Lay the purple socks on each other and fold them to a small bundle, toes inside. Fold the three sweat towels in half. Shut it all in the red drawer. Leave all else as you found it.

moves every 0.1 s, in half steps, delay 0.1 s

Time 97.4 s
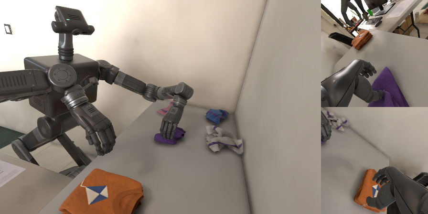C523 R459584363500600500593500462050t515514624i521579625m504579625r488579622l472581610e368542332 L517612433500600500550500587052t515487625i521420625m504420626r487419622l473417609e492589512

L490500492l500501500
L490500492500496500500r500503500l500503500
L490498492500494500500t500494500i500503500m500502500r500506500l500507500
L490500492500494500500t500499500i500501500m500501500r500501500l500501500
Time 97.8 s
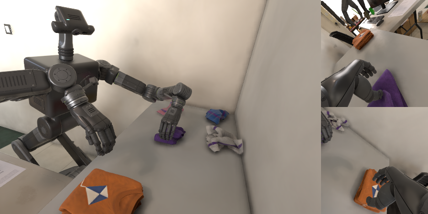C523 R459584363500600500593500462050t515514624i521579625m504579625r488579622l472581610e368542332 L515612431500600500547500588050t515485625i521420625m504421626r488422622l472420609e492590512

L491500494500494500500t500494499i500503499m500502499r500505500l500504500
L491502494499492498500t500501500i500501500m500501500r500498500l500498500
L491502494499490498500t500499500r500501500l500501500
L492502495500490500500t500501500i500501500l500499500
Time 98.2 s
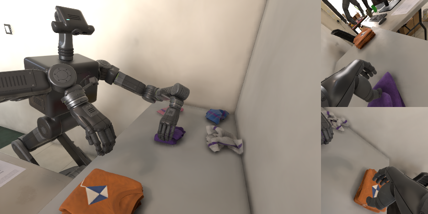C523 R459584363500600500593500462050t515514624i521579625m504579625r488579622l472581610e368542332 L514613429501600500542500591045t515483624i521423625m504423625r487423622l472422609e491591512

L493502497500492500500m500501500r500499500
L497504499r500499500
L498506501
L498508501
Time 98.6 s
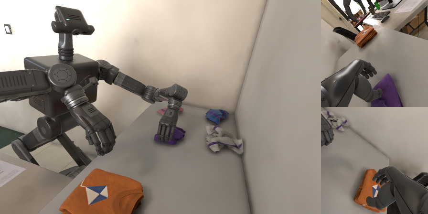C523 R459584363500600500593500462050t515514624i521579625m504579625r488579622l472581610e368542332 L513614429500600500538500592044t515483624i521424625m504423625r487423622l472422609e491592513

L497510502
L497510502
L498510501e500500504
L498510501e499498503
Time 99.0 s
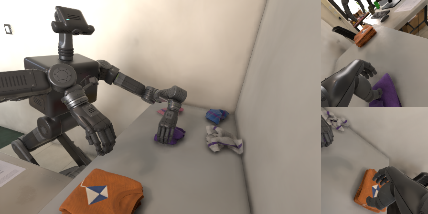C523 R459584363500600500593500462050t515514624i521579625m504579625r488579622l472581610e368542332 L513616429501600500539500592044t515483624i521424625m504424625r487423622l472422609e490593513

L499510503
L499510503
L499512503
L498510501
